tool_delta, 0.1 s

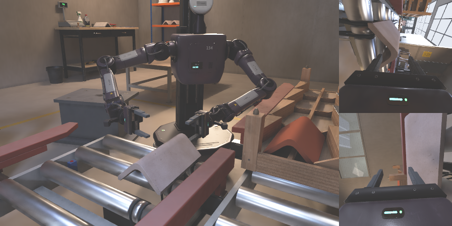R -89 364 960, 68 1 -73, -1 100 0, 71. L 82 417 1032, -64 8 -76, -5 -100 -6, 74. Camera 919, 0 31 95, 100 0 0

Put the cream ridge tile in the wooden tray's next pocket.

R535492506499483500500 L500500500500500500500
